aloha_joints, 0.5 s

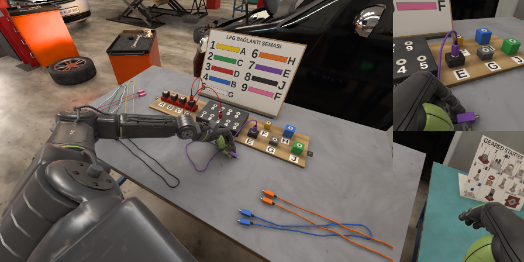R joints 77 79 -63 105 76 -68 40, 494 -393 1037, 4 17 -98, 98 -17 1, 96, tips 15 -12 123, 21 106 124, 4 106 125, -13 107 122, -28 104 102. L joints 34 67 -57 105 65 -23 55, 488 234 834, 7 -64 -77, -99 -10 -1, 5, tips 16 -31 125, 16 -57 126, 7 -43 74, -10 -40 66, -21 -39 60. Torso joints 406. Base. Head 42 45. Camera 81 54 1377, 53 47 -71, 66 -75 0
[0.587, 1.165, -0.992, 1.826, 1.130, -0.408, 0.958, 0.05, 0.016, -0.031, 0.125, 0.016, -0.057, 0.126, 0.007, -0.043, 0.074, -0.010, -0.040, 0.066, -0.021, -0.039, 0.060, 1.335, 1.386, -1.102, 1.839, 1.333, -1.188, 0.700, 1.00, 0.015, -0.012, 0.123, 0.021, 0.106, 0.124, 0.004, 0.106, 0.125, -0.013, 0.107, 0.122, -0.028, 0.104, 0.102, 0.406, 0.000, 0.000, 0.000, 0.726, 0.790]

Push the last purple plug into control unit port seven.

[0.581, 1.158, -0.992, 1.821, 1.115, -0.405, 0.964, 0.00, 0.019, -0.066, 0.110, 0.022, -0.025, 0.109, 0.007, -0.043, 0.068, -0.010, -0.040, 0.061, -0.020, -0.040, 0.055, 1.336, 1.385, -1.102, 1.837, 1.333, -1.188, 0.699, 1.00, 0.015, -0.012, 0.123, 0.021, 0.106, 0.124, 0.004, 0.106, 0.125, -0.013, 0.107, 0.122, -0.028, 0.104, 0.102, 0.406, 0.000, 0.000, 0.000, 0.723, 0.790]
